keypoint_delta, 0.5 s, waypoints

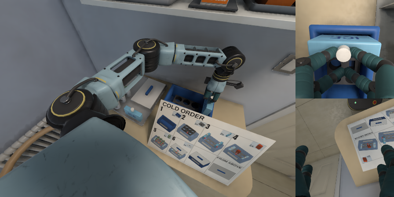R 394 236 -53, 0 100 0, -70 0 72, 112, tips 19 -66 131, 19 66 131, -19 66 131, -19 -66 131. L 325 420 321, 12 99 -5, -47 1 -88, 15, tips 19 14 130, 19 -18 131, -19 -6 127, -19 5 127. Base. Head 46 53. Camera 624, 0 80 60, 100 0 0

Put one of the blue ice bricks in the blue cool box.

R500500500500500500500500500 L504551498507499513493499486t500485494i500526488m500513493r500487493 B500500500 E500500
